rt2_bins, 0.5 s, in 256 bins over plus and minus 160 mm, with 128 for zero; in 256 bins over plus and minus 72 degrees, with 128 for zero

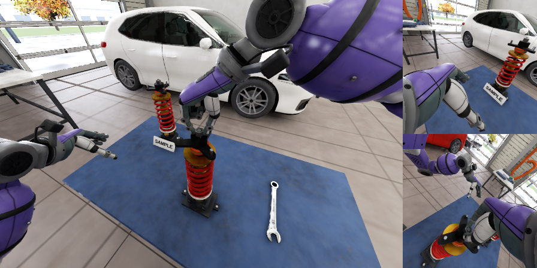R 429 65 1069, 0 -1 -100, -2 100 -1, 6, tips 15 31 124, 16 61 125, 6 44 68, -10 41 59. L 437 372 951, 50 -40 -77, -62 -78 1, 96, tips 15 12 123, 21 -105 124, 4 -106 126, -12 -107 122. Base. Camera 186 15 1266, 75 14 -65, 18 -98 0

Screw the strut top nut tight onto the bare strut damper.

0 128 128 128 128 128 24 255 128 128 128 128 128 128 128 129 124 128 130 126 128 128 128 128 128 128 0 128 128 128 128 128 128 128 128 128 128 128 128 128 128 128
